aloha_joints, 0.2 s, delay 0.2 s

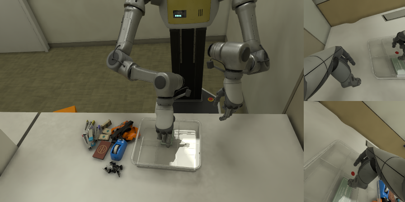R joints 48 25 -52 90 19 -81 65, 727 -83 825, 1 0 -100, 100 -7 1, 31, tips 13 18 134, 16 84 135, 7 47 80, -11 43 71. L joints 38 18 -26 108 24 -109 69, 644 112 902, -17 -31 -94, -91 -32 27, 31, tips 13 -18 134, 17 -83 136, 7 -47 80, -11 -44 71. Torso joints 700. Camera 1240 -21 1546, -70 -15 -69, -11 99 -11
[0.671, 0.311, -0.448, 1.889, 0.422, -1.904, 1.204, 0.30, 0.013, -0.018, 0.134, 0.017, -0.083, 0.136, 0.007, -0.047, 0.080, -0.011, -0.044, 0.071, 0.829, 0.433, -0.905, 1.572, 0.330, -1.416, 1.130, 0.30, 0.013, 0.018, 0.134, 0.016, 0.084, 0.135, 0.007, 0.047, 0.080, -0.011, 0.043, 0.071, 0.700]

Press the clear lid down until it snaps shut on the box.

[0.672, 0.311, -0.448, 1.885, 0.423, -1.902, 1.203, 0.30, 0.013, -0.018, 0.134, 0.017, -0.083, 0.135, 0.007, -0.047, 0.080, -0.010, -0.044, 0.071, 0.822, 0.433, -0.913, 1.556, 0.333, -1.382, 1.110, 0.31, 0.013, 0.018, 0.134, 0.016, 0.084, 0.135, 0.007, 0.047, 0.081, -0.011, 0.043, 0.071, 0.700]
